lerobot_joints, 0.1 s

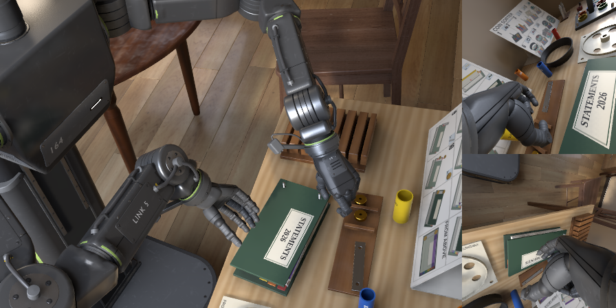R joints 78 29 -98 124 39 -71 -27, 454 -13 122, 78 -22 -59, -20 80 -57, 64, tips 12 1 105, 17 77 106, 3 78 105, -11 78 102, -23 79 90. L joints 84 43 -103 96 64 -41 33, 576 130 91, 0 1 -100, -84 54 0, 18, tips 14 -18 91, 14 -61 92, 5 -36 62, -8 -34 55, -18 -33 50. Torso joints 687. Base. Camera 778 -466 915, -39 57 -72, 88 46 -12
{"right_j1.pos": 78.1, "right_j2.pos": 29.3, "right_j3.pos": -98.0, "right_j4.pos": 124.0, "right_j5.pos": 39.2, "right_j6.pos": -71.2, "right_j7.pos": -27.3, "right_grip.pos": 80, "right_thumb_x.pos": 12.3, "right_thumb_y.pos": 0.9, "right_thumb_z.pos": 104.8, "right_index_x.pos": 17.4, "right_index_y.pos": 77.5, "right_index_z.pos": 105.7, "right_middle_x.pos": 3.0, "right_middle_y.pos": 78.1, "right_middle_z.pos": 105.4, "right_ring_x.pos": -10.9, "right_ring_y.pos": 78.1, "right_ring_z.pos": 102.5, "right_little_x.pos": -23.4, "right_little_y.pos": 79.1, "right_little_z.pos": 89.9, "left_j1.pos": 83.9, "left_j2.pos": 43.1, "left_j3.pos": -102.8, "left_j4.pos": 95.6, "left_j5.pos": 63.6, "left_j6.pos": -40.5, "left_j7.pos": 32.6, "left_grip.pos": 22, "left_thumb_x.pos": 13.5, "left_thumb_y.pos": -18.2, "left_thumb_z.pos": 90.5, "left_index_x.pos": 13.8, "left_index_y.pos": -60.6, "left_index_z.pos": 91.7, "left_middle_x.pos": 5.4, "left_middle_y.pos": -36.4, "left_middle_z.pos": 62.4, "left_ring_x.pos": -8.1, "left_ring_y.pos": -33.7, "left_ring_z.pos": 55.4, "left_little_x.pos": -17.6, "left_little_y.pos": -33.2, "left_little_z.pos": 49.9, "t1.pos": 687.1, "forward.pos": 0.0, "left.pos": 0.0, "turn_left.pos": 0.0}

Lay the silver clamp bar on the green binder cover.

{"right_j1.pos": 74.3, "right_j2.pos": 31.2, "right_j3.pos": -91.8, "right_j4.pos": 122.0, "right_j5.pos": 42.5, "right_j6.pos": -70.6, "right_j7.pos": -15.0, "right_grip.pos": 80, "right_thumb_x.pos": 12.4, "right_thumb_y.pos": 0.9, "right_thumb_z.pos": 104.9, "right_index_x.pos": 17.3, "right_index_y.pos": 77.3, "right_index_z.pos": 105.7, "right_middle_x.pos": 3.0, "right_middle_y.pos": 78.1, "right_middle_z.pos": 105.4, "right_ring_x.pos": -10.9, "right_ring_y.pos": 78.2, "right_ring_z.pos": 102.5, "right_little_x.pos": -23.3, "right_little_y.pos": 79.1, "right_little_z.pos": 89.9, "left_j1.pos": 82.0, "left_j2.pos": 38.5, "left_j3.pos": -100.9, "left_j4.pos": 93.1, "left_j5.pos": 54.5, "left_j6.pos": -46.6, "left_j7.pos": 48.9, "left_grip.pos": 22, "left_thumb_x.pos": 13.5, "left_thumb_y.pos": -18.0, "left_thumb_z.pos": 90.6, "left_index_x.pos": 13.4, "left_index_y.pos": -60.4, "left_index_z.pos": 92.1, "left_middle_x.pos": 4.7, "left_middle_y.pos": -36.4, "left_middle_z.pos": 62.5, "left_ring_x.pos": -8.0, "left_ring_y.pos": -33.7, "left_ring_z.pos": 55.4, "left_little_x.pos": -17.4, "left_little_y.pos": -33.2, "left_little_z.pos": 50.0, "t1.pos": 687.1, "forward.pos": 0.0, "left.pos": 0.1, "turn_left.pos": 0.0}
